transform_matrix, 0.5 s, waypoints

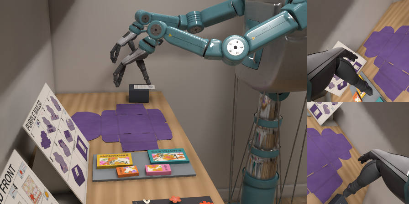R 630 -314 260, -6 -6 -100, 98 20 -7, 96, tips 15 -12 123, 21 106 124, 4 106 125. L 634 119 261, -6 6 -100, -97 22 7, 96, tips 15 12 123, 21 -106 124, 4 -106 125. Base. Camera 763 1418 627, -15 -93 -32, -99 15 2
right matrix: -0.203 0.978 -0.058 0.630 0.978 0.199 -0.062 -0.314 -0.050 -0.069 -0.996 0.260; gripper: 0.096; thumb: 0.015 -0.012 0.123; index: 0.021 0.106 0.124; middle: 0.004 0.106 0.125
left matrix: -0.223 -0.973 -0.058 0.634 -0.973 0.220 0.064 0.119 -0.050 0.071 -0.996 0.261; gripper: 0.096; thumb: 0.015 0.012 0.123; index: 0.021 -0.106 0.124; middle: 0.004 -0.106 0.125
base: 0.000 0.000 0.000

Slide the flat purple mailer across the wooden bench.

right matrix: -0.204 0.977 -0.066 0.630 0.978 0.200 -0.061 -0.313 -0.047 -0.077 -0.996 0.134
left matrix: -0.223 -0.973 -0.058 0.635 -0.973 0.220 0.064 0.119 -0.049 0.071 -0.996 0.134
